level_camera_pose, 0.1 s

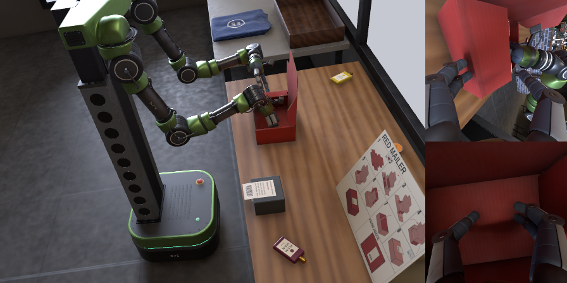R 110 1213 1405, 39 92 -7, -6 -5 -100, 60, tips 0 -39 146, 12 38 146, -12 39 147. L 65 1120 1555, 14 52 -84, -23 -81 -54, 85, tips 0 49 146, 12 -57 147, -12 -50 147. Base. Camera 1235, -10 67 74, 99 15 0
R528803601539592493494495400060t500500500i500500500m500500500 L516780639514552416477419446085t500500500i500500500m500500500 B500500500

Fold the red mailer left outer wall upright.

R527807601537592492495493400066t500491501m500495500 L517781639514552416477419446079t500494500m500498500
